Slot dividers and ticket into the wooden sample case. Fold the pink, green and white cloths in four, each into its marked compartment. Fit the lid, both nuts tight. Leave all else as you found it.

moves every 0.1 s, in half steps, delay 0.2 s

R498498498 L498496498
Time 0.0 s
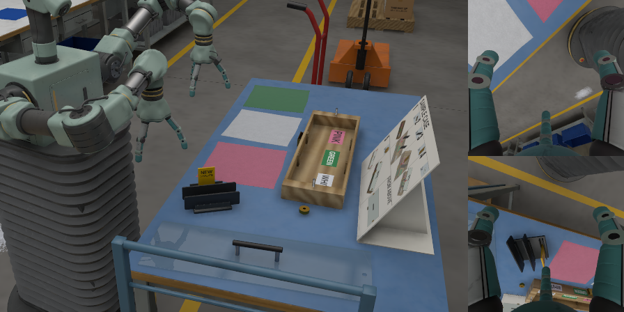C529 R445669567500600500546500589142t500418647i571541647m429541647e418625504 L476660662500600500455500411142t500582647i571459647m429459647e435595718

hold
L496498501500496500500
L497498505498492498500
L496500509496486499500
L497500513496478499500
L496502517494472499500
L496504517492464500500e493538526
L494508520490460502500e494550530
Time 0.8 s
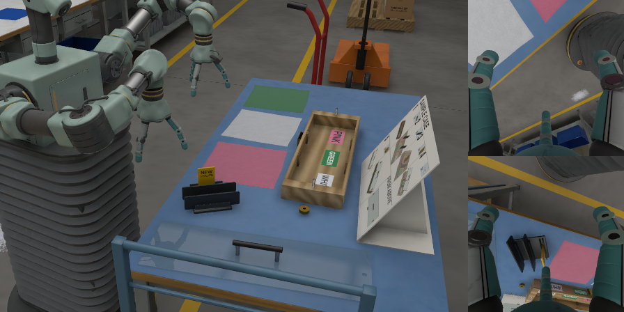C529 R446669567499600500546500589142t500418647i571541647m429541647e418625504 L476660663500600498461499408142t500582647i571459647m429459647e434597720

L494510518488454503500e496558529
L495514515489450505500e496562529
L496516511487446505500e500568527
L497518507485442507500e504576526
L498520498486440509500e511580520
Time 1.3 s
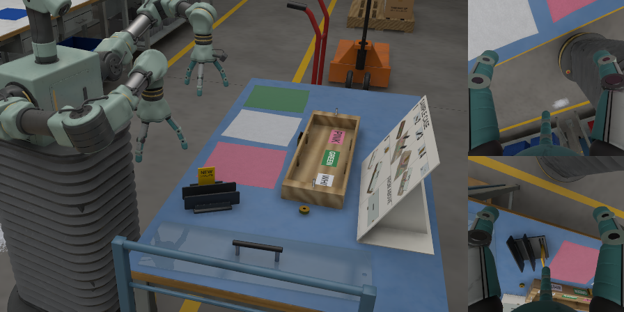C529 R446669567499600500546500589142t500418647i571541647m429541647e418625504 L476662666501600491489491401142t500582647i571459647m429459647e432607726

L498524490484438512500e518590515
L500524480485438514500e526592507
L501524469485440516500e536590496
L505520456485442518500e546590486
L506518445486444520500e554590476
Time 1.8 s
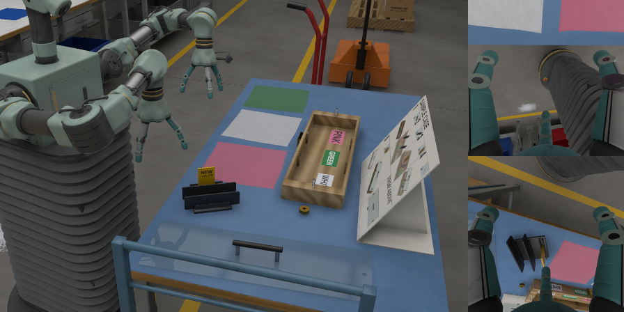C529 R446669567499600500546500589142t500418647i571541647m429541647e418625504 L476667666500598480532481407142t500582647i571459647m429459647e433624731

Re500500502 L508512435488446519500e564584463
L508508425490454519500e572576453
L508502414492462518500e581560439
L505496403494472518500e585546430
L504492399495484515500e585528422
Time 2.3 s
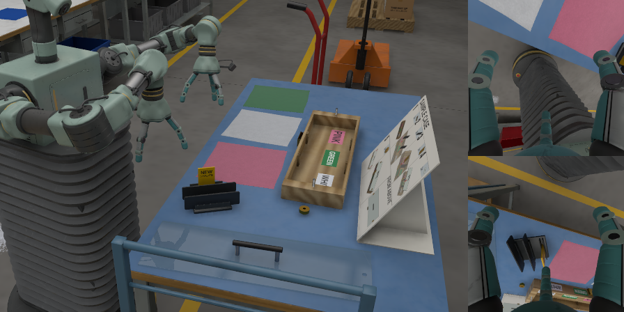C529 R446669567499600500546500589142t500418647i571541647m429541647e418625504 L478671653496595469570480431142t500582647i571459647m429459647e447644724

L501488395499496513500e583514420
L498486396502506510500e583498410
L496482398506512507500e577484411
L493478401507516503500e570468409
L490478408510518500500e562456410
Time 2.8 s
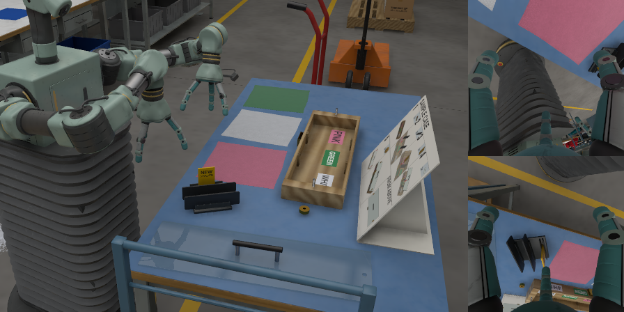C529 R446669567499600500546500589142t500418647i571541647m429541647e418625504 L479671634490594467577486438142t500582647i571459647m429459647e461647710

Re500500500 L489476414512518497500e553446415
L489474424515516495500e545440416
L489474433517514492500e536436422
L489472441518512490500e528428424
L491472451518510490500e520428432
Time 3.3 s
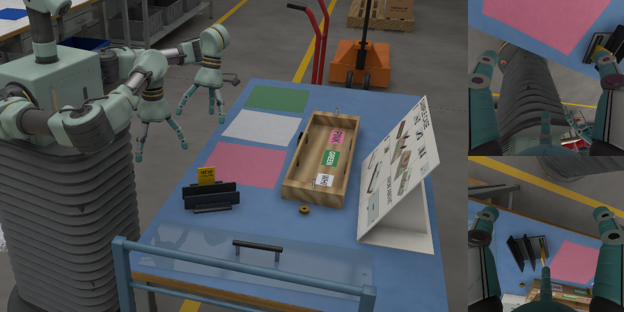C529 R446669567499600500546500589142t500418647i571541647m429541647e418624504 L478666614486596477568493427142t500582647i571459647m429459647e475636689

L493474459518508488500e513428438
L495476466518506488500e508434443
L498476472516504488500e503438450
L497478476514502489500e501446457
L498480482512502489500e498452464
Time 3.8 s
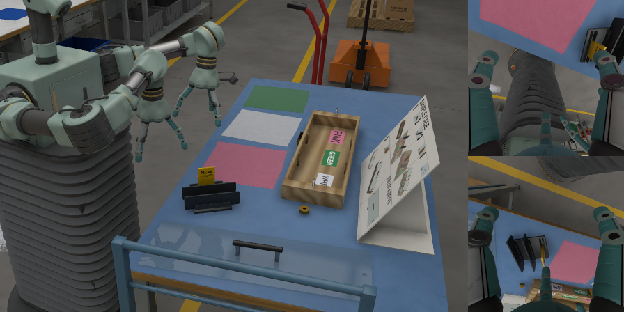C529 R446669567499600500546500589142t500418647i571541647m429541647e418624504 L477662605491599489563497423142t500582647i571459647m429459647e478623678

L499482486510500490500e497460468
L498486490508500492500e497470476
L499490494507500494500e498480482
L497492497e499488488
hold
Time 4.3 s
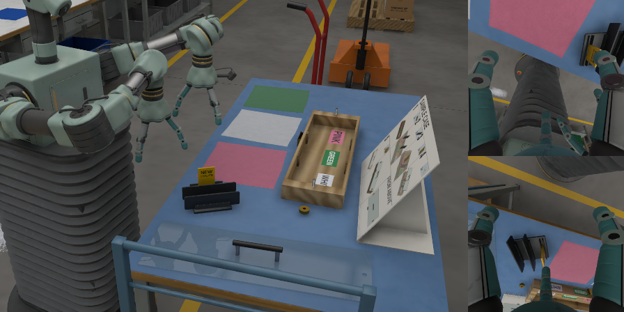C529 R446669567499600500546500589142t500418647i571541647m429541647e418624504 L478658602499600498562499422142t500582647i571459647m429459647e477613671

hold
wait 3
L495496497
L493494497
hold
hold
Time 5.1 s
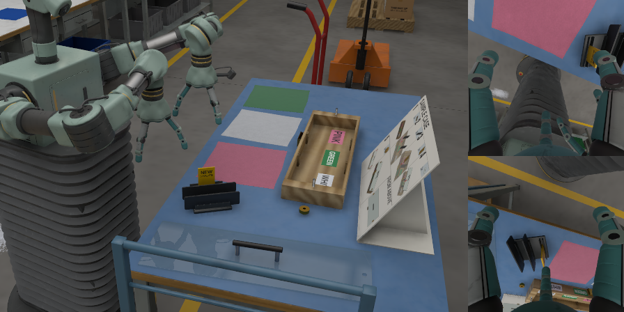C529 R446669567499600500546500589142t500418647i571541647m429541647e418624504 L478658602500600500562500422142t500582647i571459647m429459647e477612670

hold
Rt500502500i499499500m501499500
Rt500510500i492495500m508495500
Rt500512500i490494500m510494500
Rt500511500i491495500m509495500
Rt500507499i491495499m509495499
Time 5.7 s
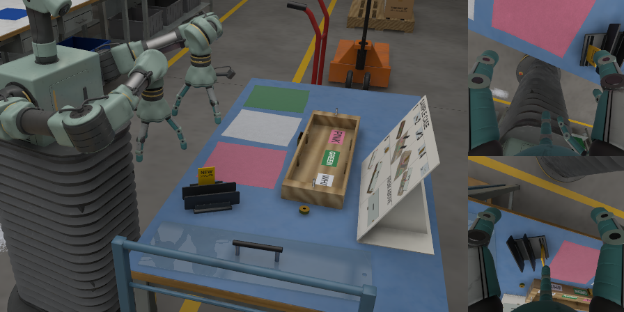C529 R446669567499600500546500589136t500424647i566538647m434538647e418624504 L477657601500600500562500422142t500582647i571459647m429459647e477612670

Rt500506500i491495500m509495500
Rt500505500i491495500m509495500
Rt500506500i490494500m510494500
Rt500507500i490494500m510494500
Rt500508500i490494500m510494500
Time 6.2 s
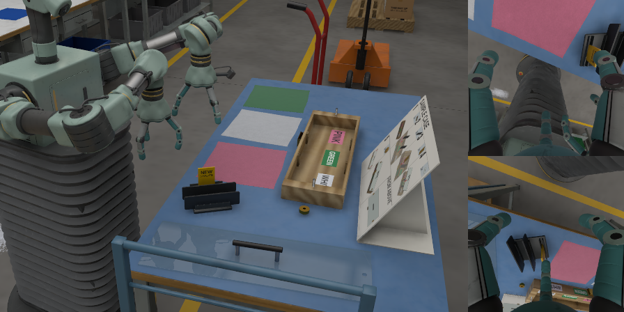C529 R446669567499600500546500589105t500437647i551529647m449529647e418624504 L477657601500600500562500422142t500582647i571459647m429459647e477612670

Rt500508500i490494500m510494500
Rt500508500i490494500m510494500
Rt500508500i490494500m510494500
Rt500508500i495498500m505498500
Rt500511500i495498500m505498500
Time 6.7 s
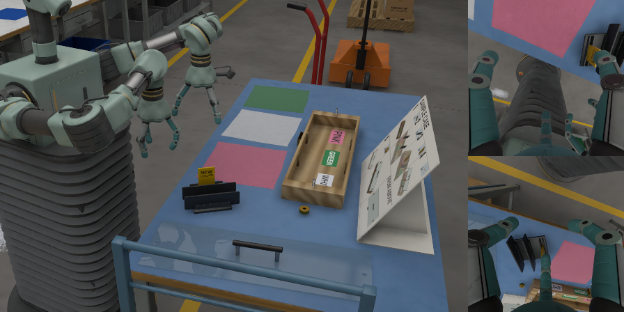C529 R446669567499600500546500589077t500448647i538521647m462521647e418624504 L477657601500600500562500422142t500582647i571459647m429459647e477612670

Rt500512500i496498500m504498500
Rt500501499i497498499m503498499
Rt500510497i485491495m515491495
Rt500504500i499499500m501499500
Rt500512498i489493496m511493496
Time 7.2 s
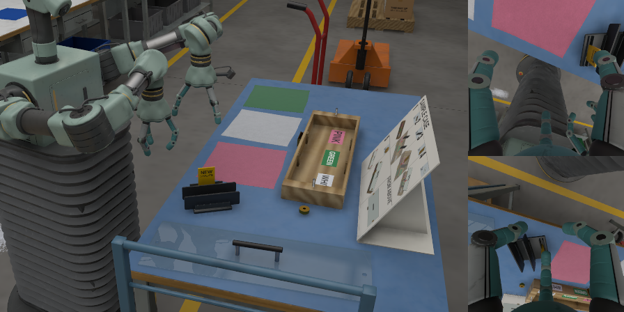C529 R446669567499600500546500589059t500459646i531518646m469518646e418624504 L477657601500600500562500422142t500582647i571459647m429459647e477612670

Rt500500501i507504502m493504502
Rt500499501
hold
hold
hold
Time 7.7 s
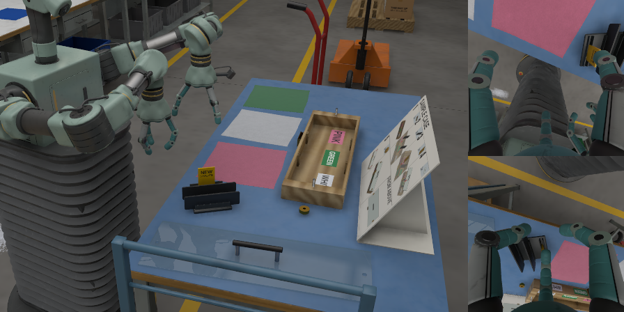C529 R446669567499600500546500589052t500465646i529517646m471517646e418624504 L477657601500600500562500422142t500582647i571459647m429459647e477612670

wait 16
L498498498
L499500494t500498500i498501500m502501500
L501506477500506500500t500490500i491505500m509505500
L504516452500512500500t500488500i490506500m510506500
L509530418500520500500t500489500i490506500m510506500
L514544388500526500500t500492500i491505500m509505500
L518552367500530498500t500494500i490506500m510506500
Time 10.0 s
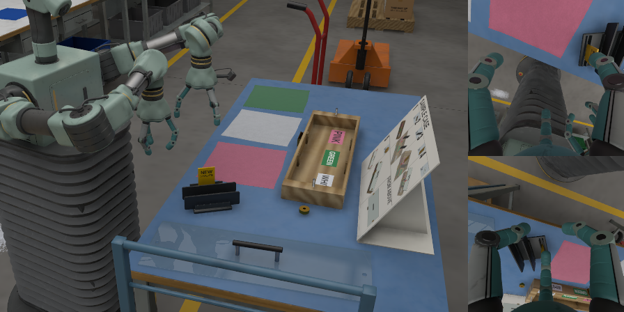C529 R446669567500600500546500589055t500465647i531518646m469518646e418624504 L478658599500600500560500420131t500574647i564463647m436463647e478612667

L520556358500532498500t500495500i490506500m510506500
L519556354500532498500t500495500i490506500m510506500
L519556354500534498500t500494500i490506500m510506500
L520556358498534498500t500492500i490506500m510506500
L519554365498532498500t500491500i490506500m510506500
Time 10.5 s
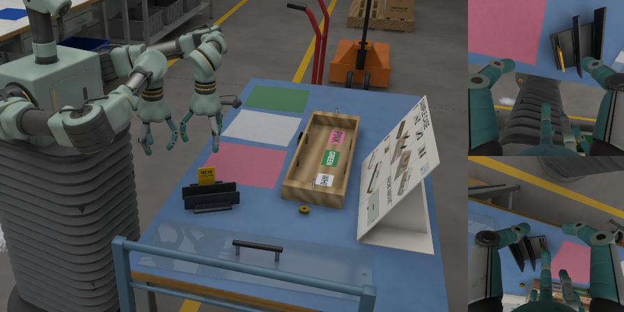C529 R446669567499600500546500589055t500465647i531518646m469518646e418624504 L482669573500600501543501410102t500563647i550471647m450471647e480616642

L516546386498526498500t500491500i490506500m510506500
L512532413498520498500t500491500i489506500m511506500
L507518447498514498500t500492500i489506500m511506500
Lt500489500i489506500m511506500
Lt500488500i489506500m511506500
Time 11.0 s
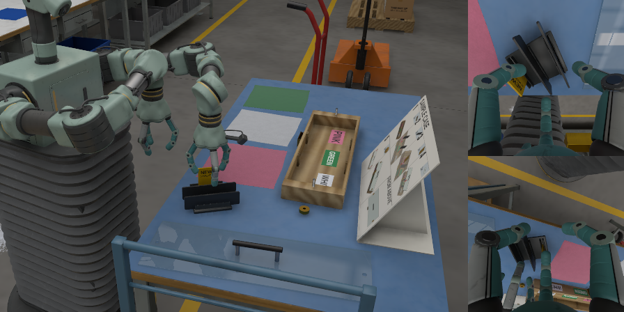C529 R446669567500600500546500589055t500465647i531518646m469518646e418624504 L486680545500600500522500402069t500549647i534481647m466481647e474622614

L498498500t500488500i495503500m505503500
Lt500487500i495503500m505503500
Lt500487500i496502500m504502500
Lt500495498i492504497m508504497
Lt500499500i498501500m502501500
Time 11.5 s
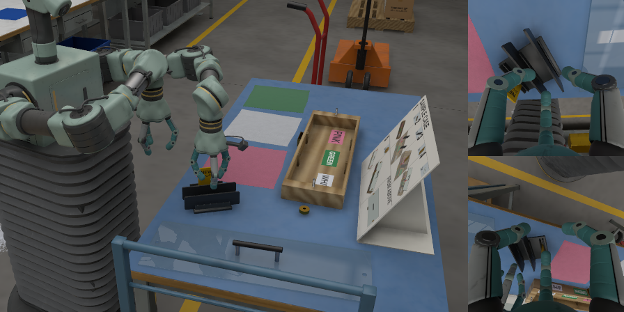C529 R445669567500600500546500589055t500465647i531518646m469518646e418624504 L486681543500600500519500402040t500532647i523487647m477487647e474623613

R497496503 L498498502t500495499i494503498m506503498
L499498504t500484495i485509492m515509492
Lt500499500i502499500m498499500
R496496501 Lt500501501
hold
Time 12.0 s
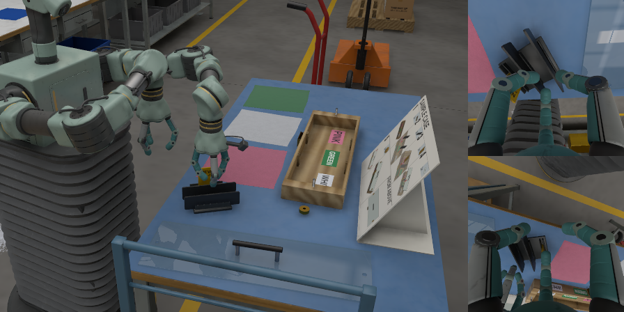C529 R445669567500600500546500589055t500465647i531518646m469518646e418624504 L487681543500600500520500402021t500522645i514491645m486491645e474623613

hold
Li502499501m498499501
L498500500
L498508500
L496522501500498500500
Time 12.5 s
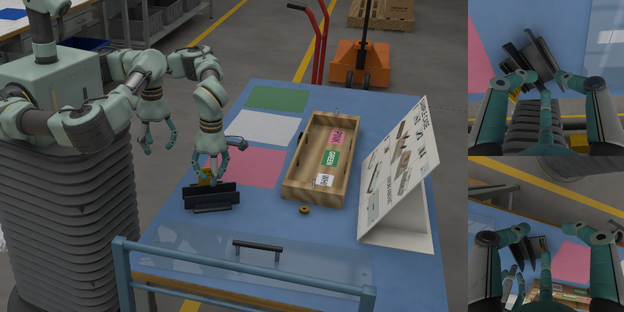C529 R445669567500600500546500589055t500465647i531518646m469518646e418624504 L487681543500600500520500402030t500523646i520488646m480488646e474623613

L496540501
L496554501t500499500i499501500m501501500
L498560500t500495498i494504497m506504497
L500556498t500495500i496502500m504502500
L500544498i497502500m503502500
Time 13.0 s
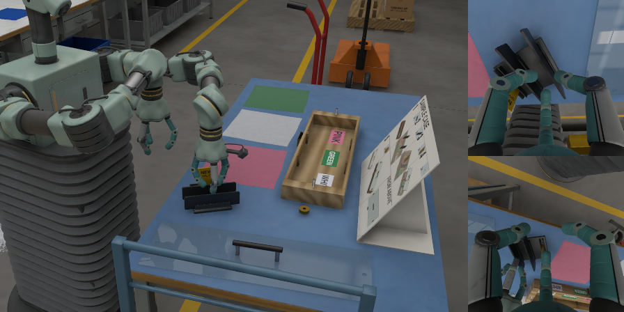C529 R445669567500600500546500589055t500465647i531518646m469518646e418624504 L486690543500600500520500402028t500522646i519489646m481489646e475628613

L499528496t500499500i498501500m502501500
L498514498t500488495i485509492m515509492
Lt500499500i499501500m501501500
Lt500493497i492505496m508505496
Lt500506503i508496505m492496505
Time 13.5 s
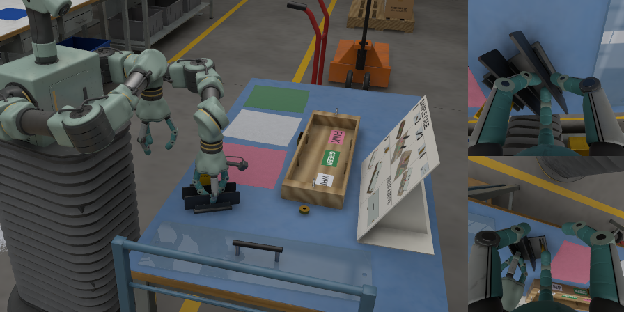C529 R445669567500600500546500589055t500465647i531518646m469518646e418624504 L487696542500600500520500402008t500513644i510494643m490494643e475632612

Li506497503m494497503
Li507496504m493496504
Lt500502501i503498501m497498501
Lt500498500i499500500m501500500
Lt500494500i495502500m505502500
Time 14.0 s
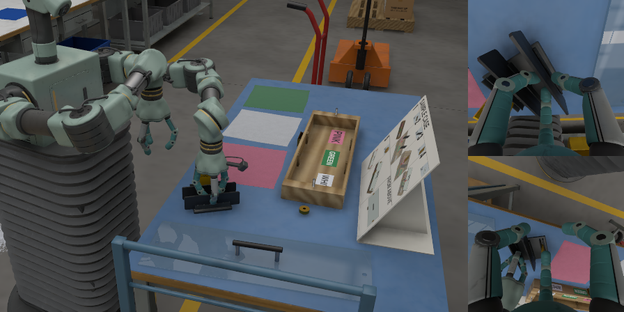C529 R445669567500600500546500589055t500465647i531518646m469518646e418624504 L487696542500600500520500402020t500518647i516491647m484491647e475632612

hold
Lt500495500i496503500m504503500
Lt500495500i495503500m505503500
Lt500495500i495503500m505503500
Lt500500499i497502500m505503500
Li500500499m506504499
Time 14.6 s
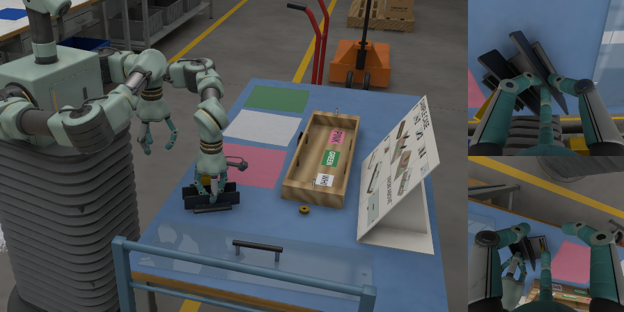C529 R445669567500600500546500589055t500465647i531518646m469518646e418624504 L487696542500600500520500402009t500512647i511493647m489493647e475632612

Lt500495498i496503498m504503498
Lt500487495i487508492m511507492
Lt500481491i480512487m518512486
Lt500479488i478514483m522514482
Lm521514483
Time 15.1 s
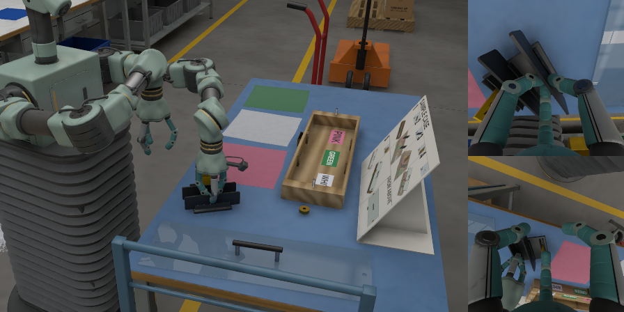C529 R445669567500600500546500589055t500465647i531518646m469518646e418624504 L487696542500600500520500402002t500510647i507495646m494495647e475632612

Li480514484
Lt500481489
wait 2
L498484502
L498468502
L500440502
L504420507502502500500
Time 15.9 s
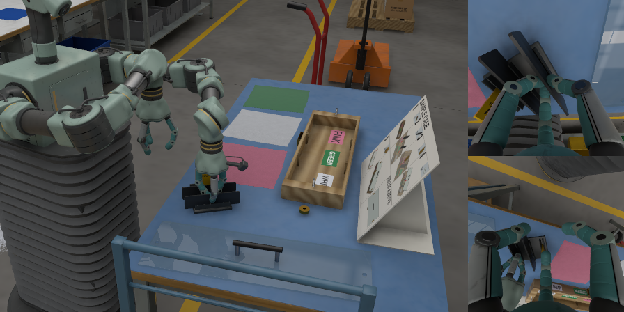C529 R445669567500600500546500589055t500465647i531518646m469518646e418624504 L487695542500600500520500402000t500509647i506495646m494495646e475631612

L523416520502512500500
L547430535500524500500
L580460556500538500500
L604486571500550500500
L616504581500556500500
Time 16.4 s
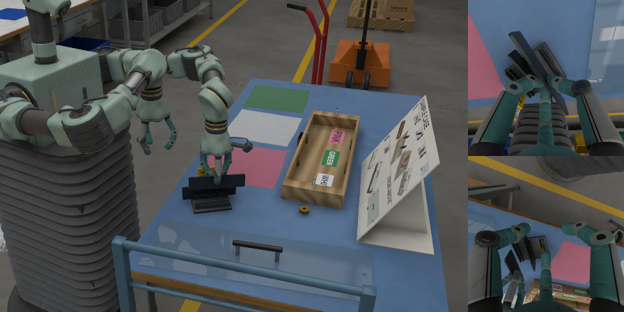C529 R445669567500600500546500589055t500465647i531518646m469518646e418624504 L493681547500600500509500400000t500509647i506495646m494495646e475622615

R498498502 L612510582500556500500
L591510568500546500500
L566506549500534500500
L537502527500520498500
hold
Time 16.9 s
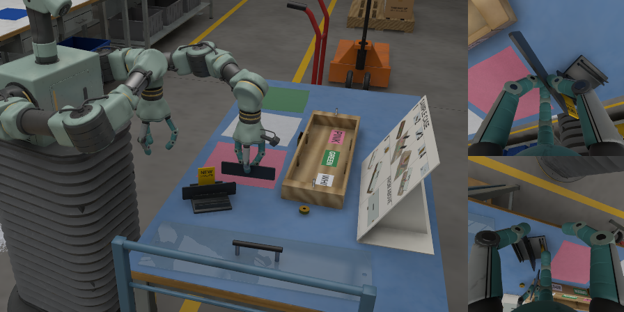C529 R445669567499600500546500589055t500465647i531518646m469518646e418624504 L514682561500600500477500403000t500509647i506495646m494495646e477622621

hold
L497498503
hold
hold
hold
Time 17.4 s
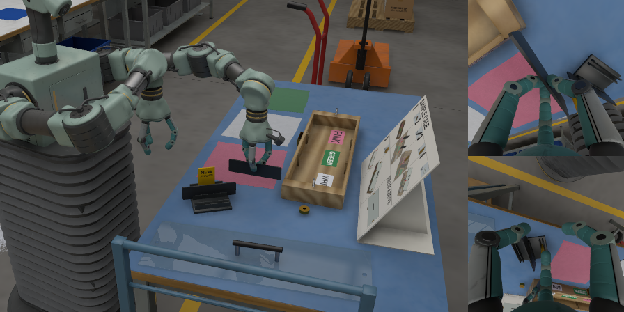C529 R445669567500600500546500589055t500465647i531518646m469518646e418624504 L517683563500600500471500404000t500509647i506495646m494495646e478623622

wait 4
B501502500
B502509500
L496498501 B505518499
B508528499
B511538499
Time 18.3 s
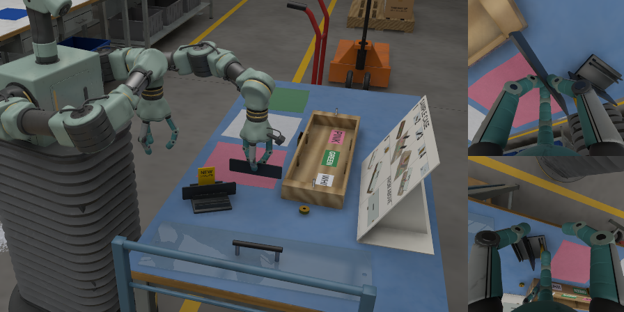C529 R447669569500600501546499589055t500465647i531518646m469518646e420624507 L519682565501600500471500404000t500509647i506495646m494495646e480623625

B513546499
B515553499
B517559499
Li480511485 B518564498
B499497500
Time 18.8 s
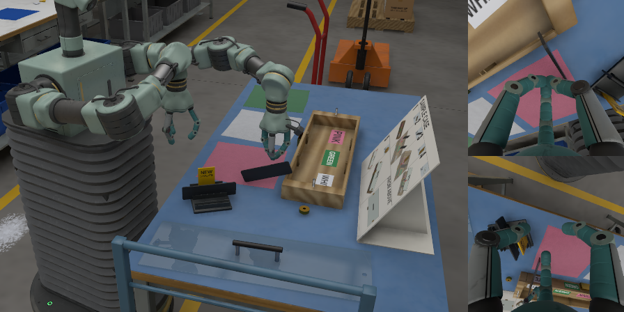C529 R465669588500600500546500589055t500465647i531518646m469518646e437624525 L537683583500600500470500404000t500507646i505497645m495497645e497623643

L499498504
hold
hold
L477488487
Lt500484490i481511485m519511485
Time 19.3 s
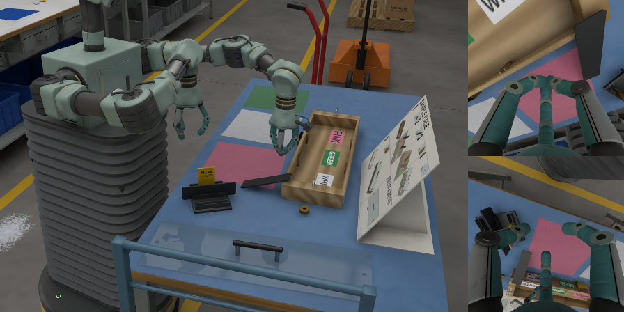C529 R463669586501600501546499589055t500465647i531518646m469518646e434625521 L535682583501600500471501404000t500507646i505497645m495497645e497621643

Lt500485490i482511485
Lm518511485
Li483511485
Lt500486490m517511485
R482496483 L482490485i484511486m516511485 B500500500
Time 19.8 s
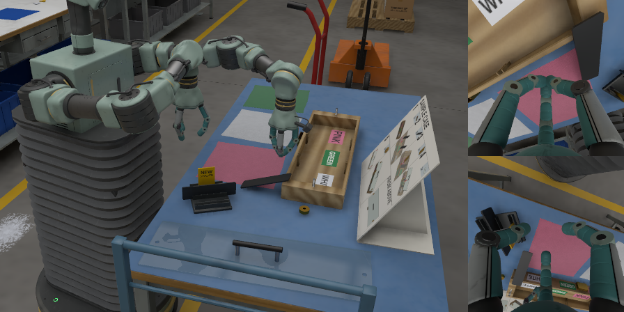C529 R467669591498600499546502589055t500465647i531518646m469518646e438624526 L539684587499600499471499404000t500507645i505497644m495497645e497623644

R498500498 L498500500
Lt500486491i485511487
Lt500487491m515511487
Li486510487
Lt500487491m514510487
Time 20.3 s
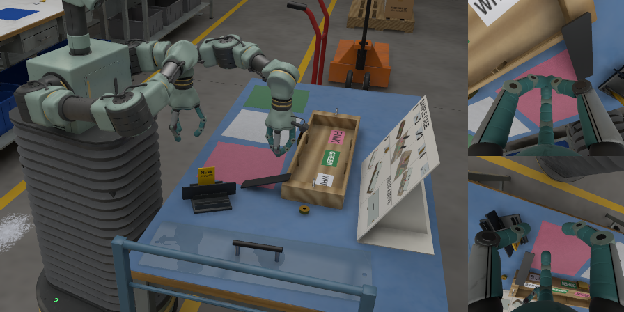C529 R465669588499600500546500589055t500465647i531518646m469518646e437624525 L537683584500600500471500404000t500507645i505498643m494498644e497623643

Lt500492494i492507492m509507492
Lt500508502i511496504m490496504
Lt500506502i509498504m492497504
Lt500506502i508497504
Lm498498502
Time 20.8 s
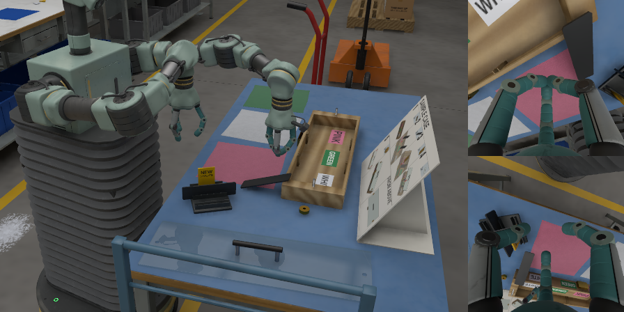C529 R465669588500600500546500589055t500465647i531518646m469518646e438624525 L537683584500600500471500404003t500511644i509497643m492497644e497623644

Lt500500501i500499501
Li498499500m502500500
Lt500502500i500498499m500499499
Lt500495496i490504494m510505494
Lt500487493i483509489m518510488
Lt500483491i479511486m522512485
Li485508490m516508489
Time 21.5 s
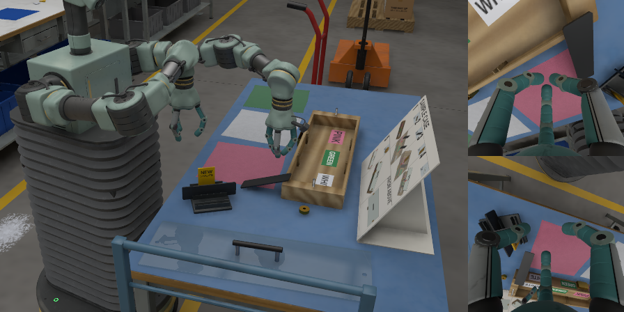C529 R465669588500600500546500589055t500465647i531518646m469518646e438624525 L537683584500600500471500404005t500513644i510496644m492497644e497623644

Lt500495498i493503497m508504496
Lt500502501i501499501m500499501
Lt500505502i504497503m497498502
hold
Lt500502501i502498501
Lt500494497i492504495m508504495
Lt500486493i484509489m516509489
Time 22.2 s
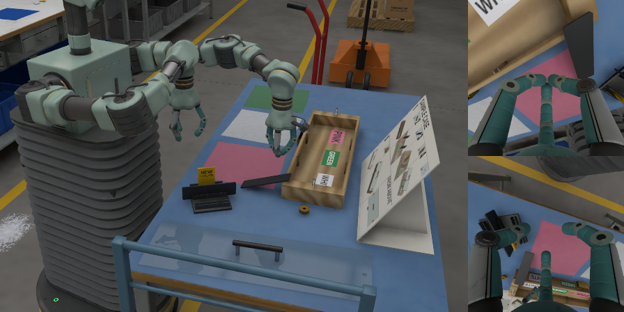C529 R465669588500600500546500589055t500465647i531518646m469518646e438624525 L537683584500600500471500404004t500513645i509496644m493497644e497623644

Lt500485492i482510488m518510487
Lt500491496i488506493m512506492
Lt500499499i497501498m504502498
Lt500504502i504497502m497498502
Lm497498502
Lt500503501
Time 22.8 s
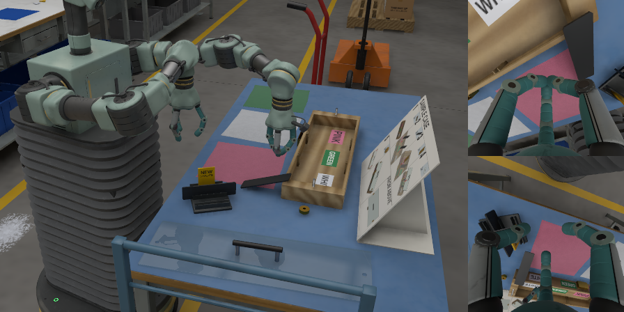C529 R465669588500600500546500589055t500465647i531518646m469518646e438624525 L537683584500600500471500404000t500510644i507498643m495498643e497623644

Lt500498499i497502499m503502498
Lt500490495i488507493m512507492
Lt500485492i482510488m518510487
hold
Lt500495497i492503495m508504495
Lt500502500i501499500m500499500
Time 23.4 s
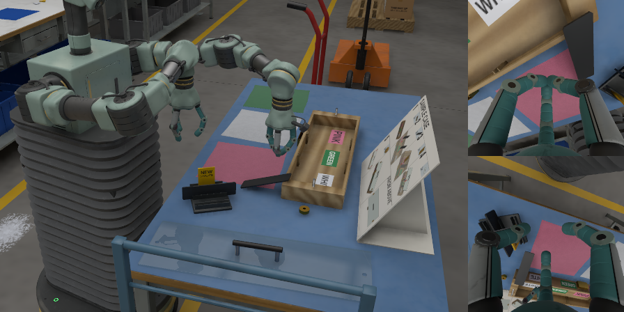C529 R465669588500600500546500589055t500465647i531518646m469518646e438624525 L537683584500600500471500404000t500509644i506498643m495499643e497623644

Lt500504502i504497502m497498502
hold
Lt500502501i502498501
Lt500494496i492504495m508504495
Lt500487492i483509489m516509488
Lt500486492i482510488m517510487
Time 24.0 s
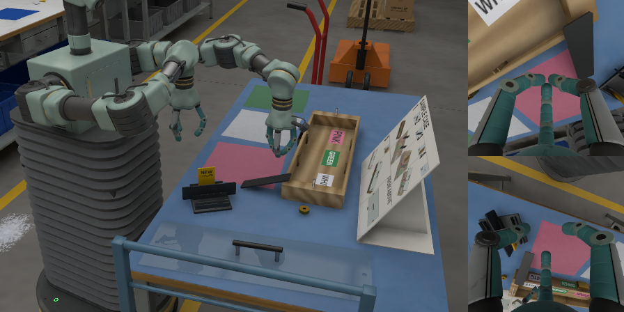C529 R465669588500600500546500589055t500465647i531518646m469518646e438624525 L537683584500600500471500404005t500513645i510496644m492497644e497623644

Lt500491496i488506493m512506492
Lt500498500i497501499m504502498
Lt500504502i504497502m497498502
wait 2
Lt500498499i497501498m504502498
R499498496498496500500t500494500i505503500m495503500 L496494501t500496498i494503497m506503497
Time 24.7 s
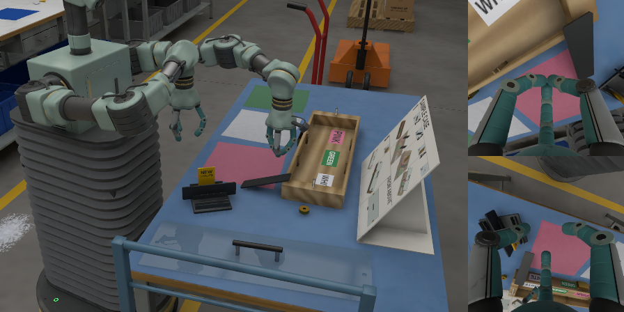C529 R465669588500600500546500589055t500465647i531518646m469518646e438624525 L537683584500600500471500404003t500512645i509497644m493497644e497623644

R502500483496488501500 L496482501t500504500i502498500m497497500
R510504461494472501500i504502500m496502500 L496466501t500518502i517490503m482489503
R517510429488452501500 L496444501t500524502i524486503m475485503
R525514400484432501500 L496430501t500520502i520488503m478487503
R531518381480418502500 L496434501m487492501
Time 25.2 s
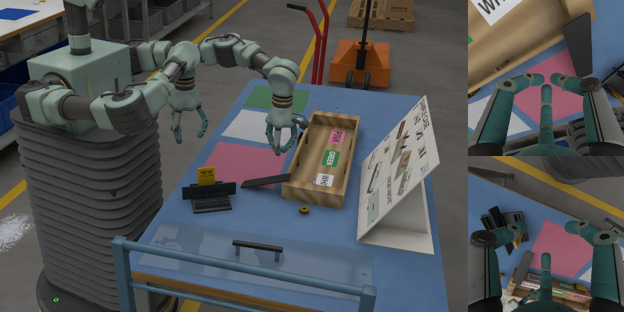C529 R466670585499600498538502593066t500459647i535520646m465520646e437623525 L537680584500600500471500404020t500521645i515492645m486493645e497622643

R533520372480412502500 L496448501t500503500m495496500
R534522368478408503500 L496470501
R534522366479408498500
R534522366478408495500
R534520366480408492500
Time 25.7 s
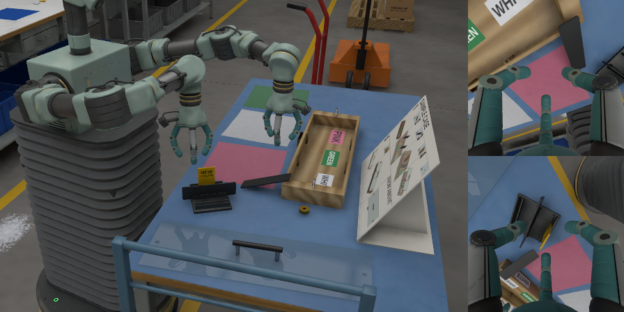C529 R473674559503599485480515597066t500459647i535520646m465520646e428616515 L537670584500600500471500404055t500535646i531483647m469482647e495615642

R534520366481406488500
R532520366482408485500
R531520370482410485500
R527520381485418487500
R522514405487434488500
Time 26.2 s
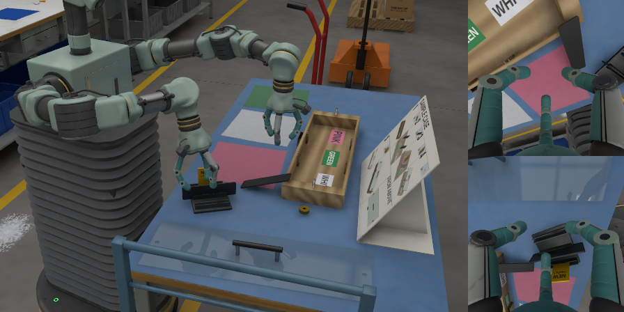C529 R481679531522595480427530562066t500459647i535520646m465520646e413616503 L537670584500600500471500404055t500535646i531483647m469482647e495615642

R516510435490454492500
R509504465
hold
hold
hold
